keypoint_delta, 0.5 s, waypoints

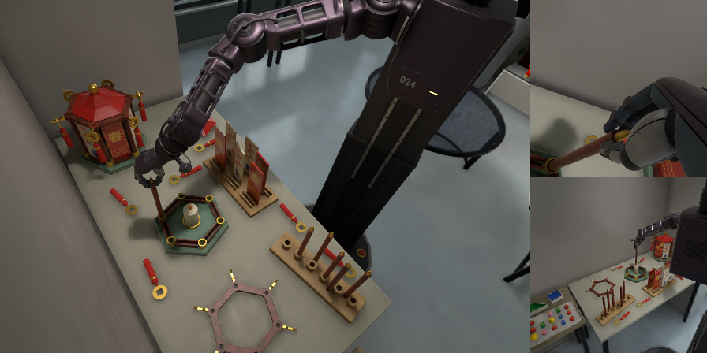R -216 692 490, -2 100 1, -98 -1 -22, 7, tips 13 29 105, 20 49 105, 5 49 105, -9 36 47, -19 36 43. Base. Camera 910, 10 78 61, 99 -12 0

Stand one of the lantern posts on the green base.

R500507501493500498507500501t500512496i499494498m500494498r500499501l500500500 B500500500
